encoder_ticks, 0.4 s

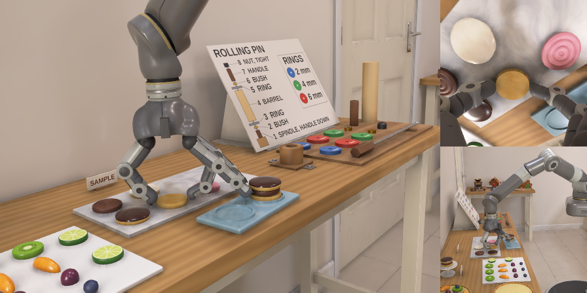R joints -55 60 -34 80 23 61 110, 595 362 19, 0 0 -100, -44 -90 0, 50, tips 0 -39 162, 30 124 157, 0 35 162, -30 125 157. Torso joints 748. Camera -96 658 292, 84 -48 -24, -51 -86 -6
1418,2736,1659,2957,2305,2737,3300,50,0,-39,162,30,124,157,0,35,162,-30,125,157,748

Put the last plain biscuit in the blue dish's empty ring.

1419,2736,1660,2958,2306,2735,3300,29,0,-35,159,30,124,157,0,27,160,-30,125,156,748
